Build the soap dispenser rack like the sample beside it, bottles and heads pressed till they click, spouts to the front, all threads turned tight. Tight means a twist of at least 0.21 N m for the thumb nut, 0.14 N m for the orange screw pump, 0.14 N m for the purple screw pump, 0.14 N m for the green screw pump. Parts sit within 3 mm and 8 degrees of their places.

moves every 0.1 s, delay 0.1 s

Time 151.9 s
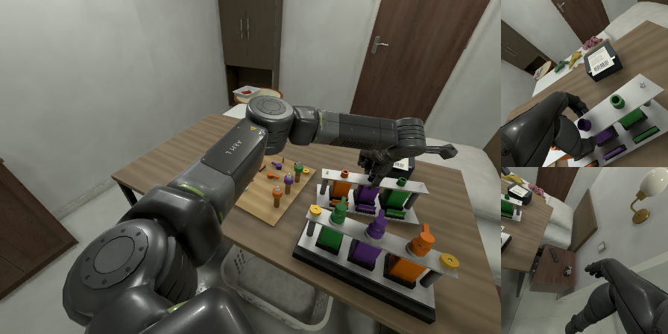C538 R619549213499600500582500558096t515488623i521606624m504606625r487607622l472604602e571512125 L590607371496600497472496404044t515483624i524424625m507424626r490457556l478458551e506547349 E554537

L499499500t500502500i500498500m500498500
Lt500502500i500498500m500498500
Lt500505500i500495500m500494500r500501501l500501501
Lr500501502
Lm500497500r500502506l501502505
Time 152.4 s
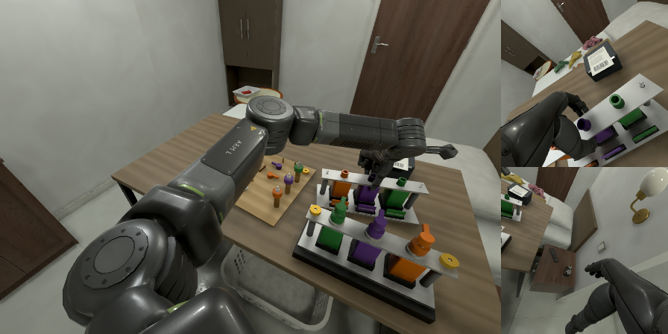C538 R619549213499600500582500558096t515488623i521606624m504606625r487607622l472604602e571512125 L590607371496600497472496404054t515487624i524419625m507419626r490458557l478458551e506547349 E554537

Lr500501504l500501503
Ll501501506
Lr500502503
Lr500502503l501501504
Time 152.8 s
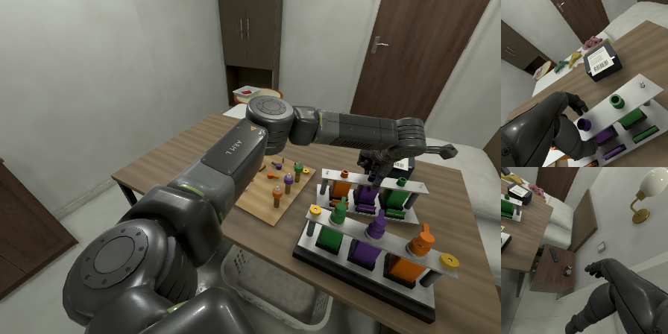C538 R619549213499600500582500558096t515488623i521606624m504606625r487607622l472604602e571512125 L590607371496600497472496404057t515489624i524418625m507417626r490459561l479460557e506547349 E554537

Lr500501503l500500502
Ll500500501
Lr500499501
L499495500r500499501
L499488500
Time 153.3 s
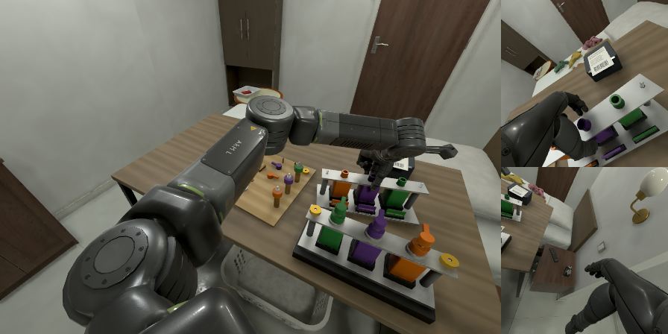C538 R619549213499600500582500558096t515488623i521606624m504606625r487607622l472604602e571512125 L590607371495600497472496404057t515489624i524417625m507417626r490460565l479461559e506547349 E554537

L495477502500498499500t500495500i500505500m500505500r500500501
L487467506500495499500e491481503
L475464512500492499500t500495500i500505500m500506500
L462470518500491500500t500496500i500505500m500506500
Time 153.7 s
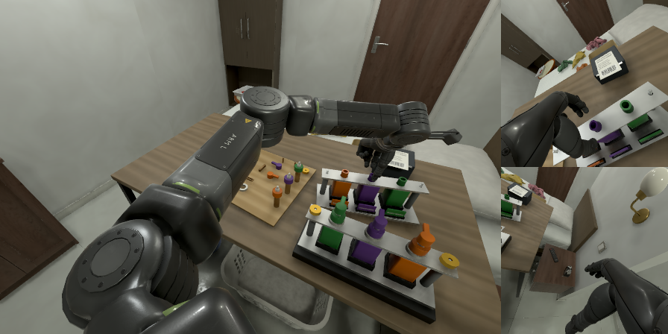C538 R619549213499600500582500558096t515488623i521606624m504606625r487607622l472604602e571512125 L588599372497600497475496403050t515486624i524421625m507421626r490460566l479461559e504542349 E554537

L454480523500490500500t500496500
L450489525500490500500t500496500i500503500
L449496526500490500500m500502499
L449499526500490500500t500491498i499505499m500505498r500499498l500500498e459499508
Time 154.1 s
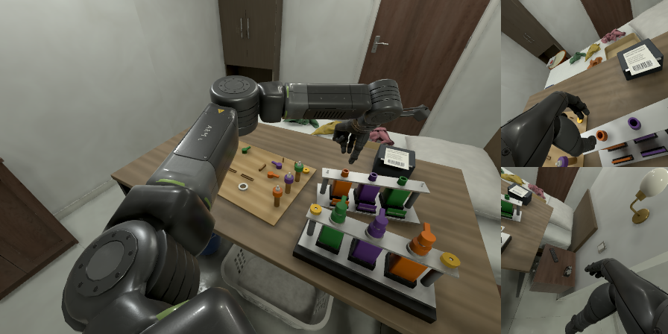C538 R619548212500600500582500558096t515488623i521606624m504606625r487607622l472604602e571512125 L569590382497600497490496401040t515481624i524426625m507427626r490460566l479461559e490538354 E554537

L450502525500491500500t500499500i500501500m500501500r499500500l500501500
L450504525501491500500i500499500m500498500l500500501
L451505524501490500500m500497501r500500501
L450508524500490500500
